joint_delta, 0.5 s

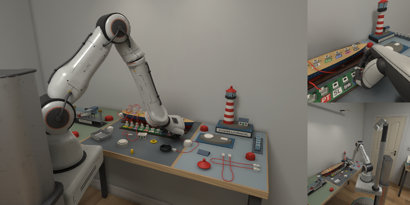R joints 49 35 124 -24 -41 79, 558 -362 18, 60 26 -76, 42 -91 1, 0, tips 26 52 154, 26 80 156, 9 63 92, -15 60 83, -31 59 75. Torso joints 554. Base. Camera -574 -410 534, 95 11 -29, 11 -99 -2

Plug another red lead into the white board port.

R525533497485411573500t499506498i501494498m500501497r500501497l500500498 B500500500
